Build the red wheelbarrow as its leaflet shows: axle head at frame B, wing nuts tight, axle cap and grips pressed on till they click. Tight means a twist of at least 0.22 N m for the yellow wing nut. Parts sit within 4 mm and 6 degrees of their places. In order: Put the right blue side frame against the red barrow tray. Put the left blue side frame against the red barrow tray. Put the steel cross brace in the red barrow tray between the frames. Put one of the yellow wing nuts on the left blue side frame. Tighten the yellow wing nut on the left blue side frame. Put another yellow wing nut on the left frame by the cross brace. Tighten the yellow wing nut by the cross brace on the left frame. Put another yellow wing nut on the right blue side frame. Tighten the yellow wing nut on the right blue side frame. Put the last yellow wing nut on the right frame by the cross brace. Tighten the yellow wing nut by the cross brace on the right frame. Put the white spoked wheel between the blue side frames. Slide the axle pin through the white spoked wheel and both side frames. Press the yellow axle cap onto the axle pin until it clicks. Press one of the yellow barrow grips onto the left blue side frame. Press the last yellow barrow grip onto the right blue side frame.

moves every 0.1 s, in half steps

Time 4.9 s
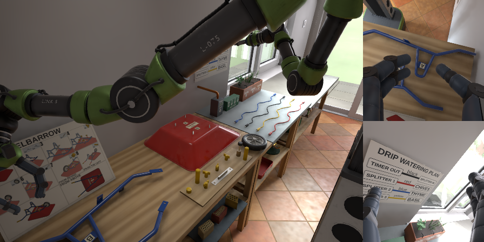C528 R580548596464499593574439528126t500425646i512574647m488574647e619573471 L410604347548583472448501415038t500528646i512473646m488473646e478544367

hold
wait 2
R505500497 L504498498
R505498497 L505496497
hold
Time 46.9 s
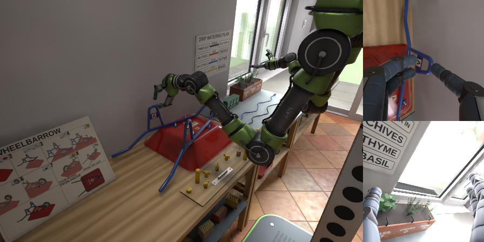C528 R629595652465499594574439527126t500425646i512574647m488574647e667620526 L472604492445577533446437557021t500519645i512482646m488481647e574621428

R503498501 L502496499
R501486497e500488500 L501486497e498488501
R498468496e500470500 L500470496e498470501
R500448496e499454503 L500450496e498452501
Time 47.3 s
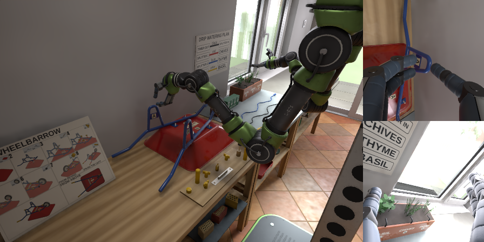C528 R630593653465499594574439527126t500425646i512574647m488574647e667619527 L472602493445577532446437557021t500519645i512482646m488481647e574619428

R500432496e500444504 L501434497e495442503
R503428496e500440504 L501430497e493440503
R501432497e500440504 L501434497e495440503
R501436497e499440503 L501438497e496440502
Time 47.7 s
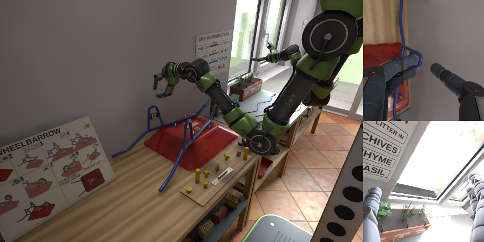C528 R630582653465499594574439527126t500425646i512574647m488574647e667610527 L472591492444577532447437557021t500519645i512482646m488481647e573610429

R499442498e500442500 L501444497e500442500
R501452497e500444496 L501452497e505444497
R501470497e500458496 Le505460497
hold
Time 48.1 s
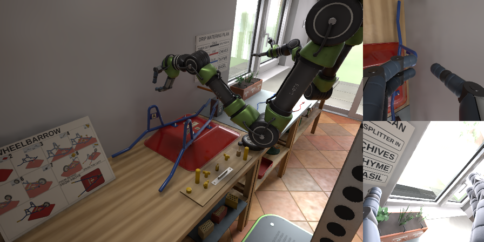C528 R630575653465499594574439527126t500425646i512574647m488574647e667601527 L472584492445577532446437557021t500519645i512482646m488481647e574602428

hold
hold
hold
R485496492509494491500t500508500i500492500m500492500 L509512487500500496500
R467498482518486482500t500512500i500488500m500488500 L517520470499498494500
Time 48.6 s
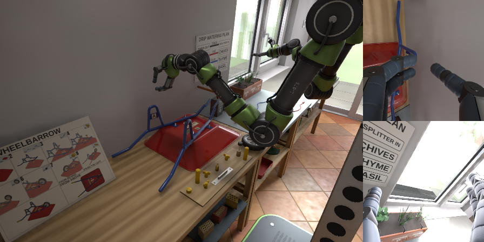C528 R629575653465498593574438527126t500427646i512572647m488572647e667600526 L472584492445577532446437557021t500519645i512482646m488481647e574601428

R446506466532476469500t500511500i500489500m500489500 L527510436489492496500
R431514449543468460500t500510499i500490499m500490499 L531490403479486503500
R425524432552462451500t500511500i500489500m500489500 L544488379463480507500
R425528423557458448500t500511500i500489500m500489500 L560502370454476506500
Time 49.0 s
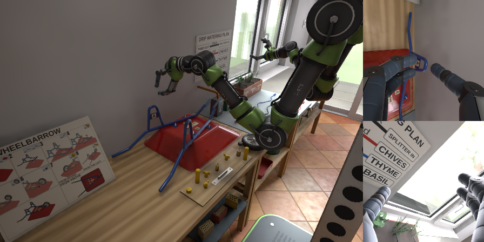C528 R620577646450489586557421522098t500441646i512557647m488557647e666601523 L476585480443579523443442559021t500519645i512482646m488481647e579602424

R426530415559454447500t500512500i500488500m500488500 L575536382451478499500
R427530413560454449500t500511500i500489500m500489500 L583570400455482493500
R429528412561452451500t500511500i500489500m500489500 L586600425464490484500
R428528410562450453500t500512500i500488500m500488500 L588620447472496478500
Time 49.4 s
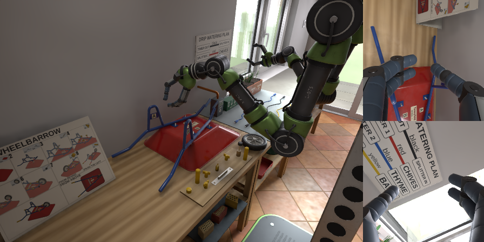C528 R607581633427481566529404504072t500455646i512544647m488544647e666603516 L488593463444582497436458565021t500519645i512482646m488481647e592604418

R431528411563450455500t500512500i500488500m500488500 L587630463481500474500
R431528411563448456500t500512500i500488500m500488500 L587634474488504470500
R431528411563448456500t500512500i500488500m500488500 L589636482494506469500
R432530413564446458500t500512500i500488500m500488500 L591634486498506468500
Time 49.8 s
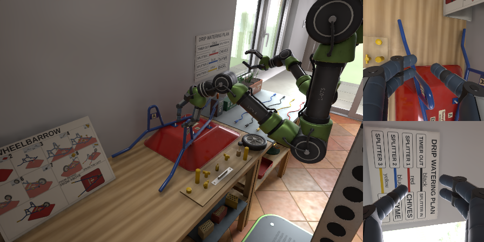C528 R596586619409484537507403476044t500469646i512530647m488530647e665603513 L502614458456589491432474568021t500519645i512482646m488481647e605604410

R433532415562446459500t500512500i500488500m500488500 L593632486502504468500
R433534417562446459500t500509497i500493498m500493498 L598628487504504467500
R434536418563446461500t500503500i500497500m500497500 L601626485508502465500
R433538421563444461500t500507498i500494499m500494499 L606622485510502464500
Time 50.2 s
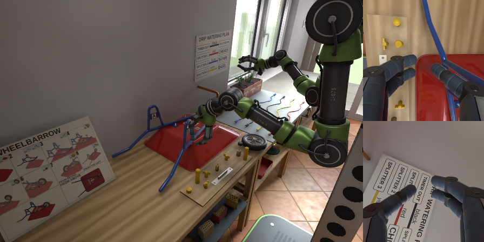C528 R585591605400498506499416446021t500481644i512520646m488520646e664603513 L517635457472596492430485570021t500519645i512482646m488481647e616601403

R434542423562442462500t500516494i500487496m500487496 L609618483512500465500
R435544425562442462500t500503499i500497499m500497499 L611610482510498466500
R437546428561442464500t500495502i500503501m500503501 L604596481510496471500
R437548428561442464500 L592578480509496473500
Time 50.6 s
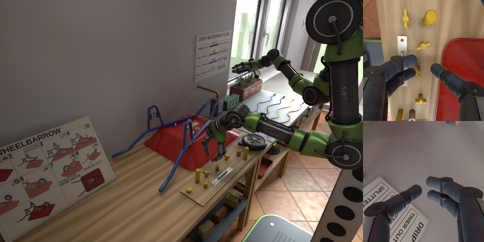C528 R575599593405521478504438422010t500487643i512514645m488514645e661602516 L534652454489599498428494569021t500519645i512482646m488481647e625598397

R438548430561440464500 L573558481506496480500
R438548430561440464500 L554540483504496485500
R439550432561438464500 L534524488
R439552432559438465500
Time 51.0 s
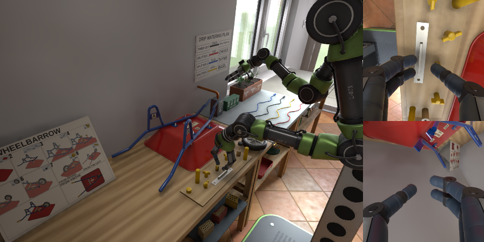C528 R565607582421548461522463410019t500481645i512518646m488518646e656601518 L544660452499600500426499567021t500519645i512482646m488481647e630595394

R439550434559438465500 L507504497501500497500
R443548432557438466500
R446546433558438468500
R450544433558438468500
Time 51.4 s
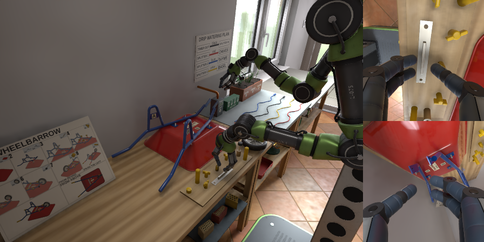C528 R556616572447573458548485414020t500481645i512518646m488518646e650600520 L545661452500600500426500567021t500519645i512482646m488481647e630595394

R458540440553442472500
R468534451548448475500
R481528465537458480500
R489518477527468487500 L502498499
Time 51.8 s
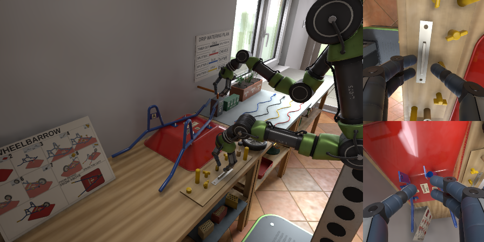C528 R551623564470590467570498429020t500481645i512518646m488518646e644599518 L545661452500600500426500567021t500519645i512482646m488481647e630595394

R496510487516480492500
hold
hold
hold
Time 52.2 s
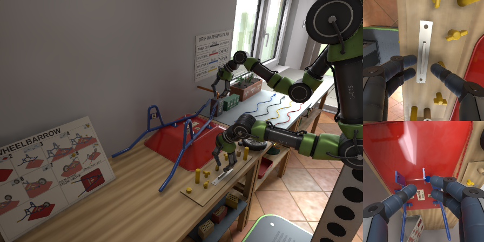C528 R550624563476593472576500435020t500481645i512518646m488518646e643599518 L545661452500600500426500567021t500519645i512482646m488481647e631595394

R502498499
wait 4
R499498498
hold
hold
R502498499
hold
hold
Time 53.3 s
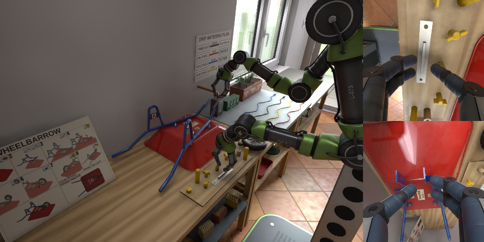C528 R550624563476593472576500435020t500481645i512518646m488518646e643599518 L545661452500600500426500567021t500519645i512482646m488481647e631595394

L502516499
L502534499
L502550499
L504558498
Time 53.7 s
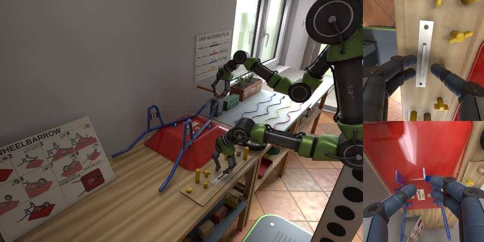C528 R550624563476593471576500435020t500481645i512518646m488518646e643599518 L545665452500600500426500567021t500519645i512482646m488481647e630596394

L504554498
L504546498
L502530499
hold
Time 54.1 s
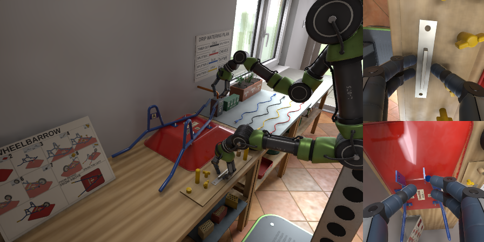C528 R550624563476593472576500435020t500481645i512518646m488518646e643599518 L545673452500600500426500567021t500519645i512482646m488481647e629596395

hold
hold
hold
Lt500495500i500504500m500506499
hold
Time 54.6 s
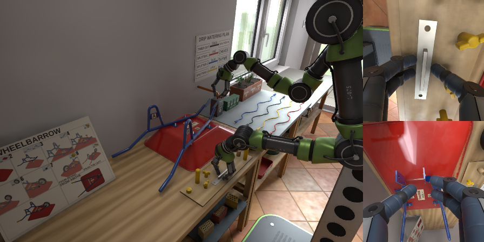C528 R550624563476593471576500435020t500481645i512518646m488518646e643599518 L545673452500600500426500567020t500519645i512482646m488482647e629596395

Lt500495500i500504500m500506500
Lt500495500i500504500m500505500
Lt500495500i500504500m500504500
Lt500495500i500504500m500505500
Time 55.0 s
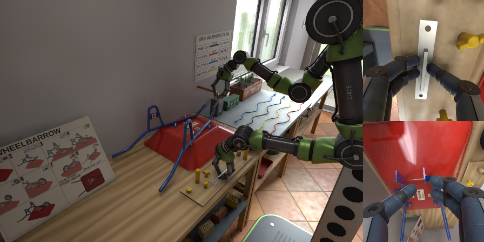C528 R550624563476593471576500435020t500481645i512518646m488518646e643599518 L545673452500600500426500567008t500512646i512487646m488488647e629596395

Lt500500499i500505500m500501500
Lt500496498i500502499m500504498
Lt500490495i500507497m500508496
Lt500484493i500511495m500512495
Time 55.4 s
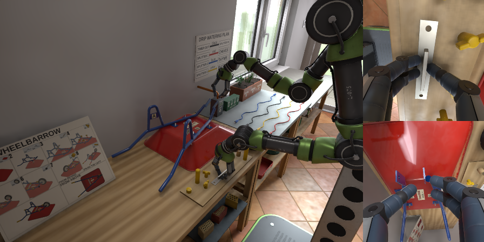C528 R550624563476593471576500435020t500481645i512518646m488518646e643599518 L545673452500600500426500567008t500513645i512488647m488488647e629596395

Lt500483492m500513494
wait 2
Lt500485493i500511495m500512495
Lt500492496i500506497m500506497
Lt500500499i500500499m500500499
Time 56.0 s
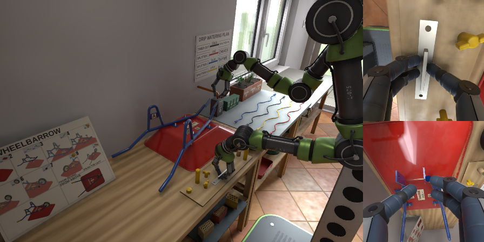C528 R550624563476593471576500435020t500481645i512518646m488518646e643599518 L545673452500600500426500567008t500512645i512488647m488488647e629596395

Lt500503500i500498500m500498500
Li500498500m500498500
Lt500503501
L502498499
L502496499
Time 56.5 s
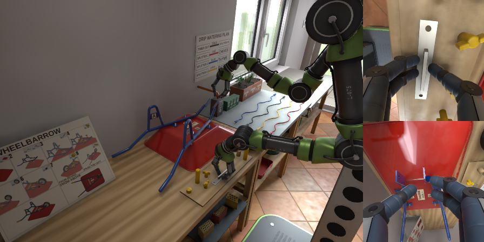C528 R550624563476593471576500435020t500481645i512518646m488518646e643599518 L545673452500600500426500567013t500516645i512486647m488486647e629596395

L502494499
hold
hold
hold
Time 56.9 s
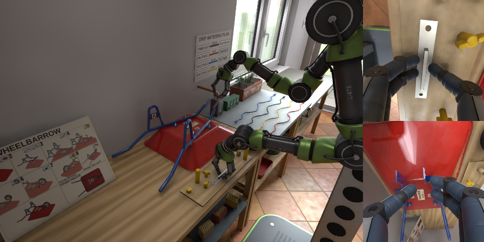C528 R550624563476593471576500435020t500481645i512518646m488518646e643599518 L545673452500600500426500567013t500516646i512486647m488486647e629596395

hold
Lt500495500i500505500m500505500
hold
Lt500494500i500505500m500505500
Lt500494500i500505500m500506500
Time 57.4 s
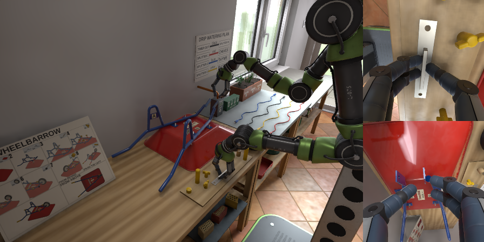C528 R550624563476593471576500435020t500481645i512518646m488518646e643599518 L545673452500600500426500567004t500511646i512490647m488490647e629596395

Lt500499500i500505500m500506500
Lt500496498i500503499m500503499
Lt500490495i500507496m500507496
Lt500484492i500510495m500510494
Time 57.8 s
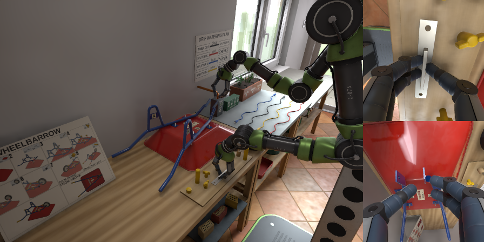C528 R550624563476593471576500435020t500481645i512518646m488518646e643599518 L545673452500600500426500567002t500510646i512492647m488492647e629596395

Lt500483491i500511494m500512494
Lt500484492i500512494
hold
Lt500485493i500512495m500513494
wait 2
L500482500
